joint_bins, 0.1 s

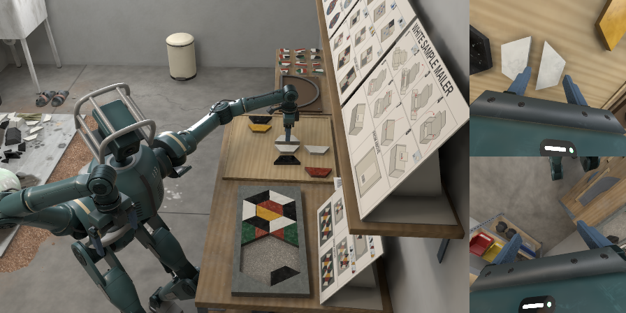R joints -6 137 44 96 -36 108 -142, 320 -266 1161, 0 0 -100, 0 100 0, 110. L joints 86 96 -70 56 81 -104 -6, 241 745 895, -1 0 -100, -57 82 1, 63. Torso joints 253. Base. Camera 1140 -765 2130, -49 62 -61, 79 61 -3

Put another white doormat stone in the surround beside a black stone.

128 128 128 128 128 128 128 255 128 128 128 127 128 129 127 147 128 128 128 128
